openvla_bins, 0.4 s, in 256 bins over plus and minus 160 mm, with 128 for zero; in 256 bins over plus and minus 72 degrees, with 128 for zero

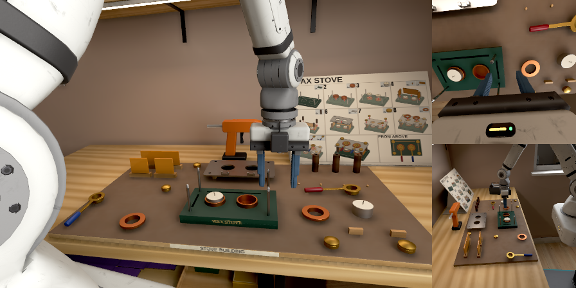R 130 77 544, 5 95 30, 98 1 -19, 54. Base. Camera 329, -6 -95 -30

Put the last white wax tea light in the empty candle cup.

198 127 116 128 128 128 125 128 128 128
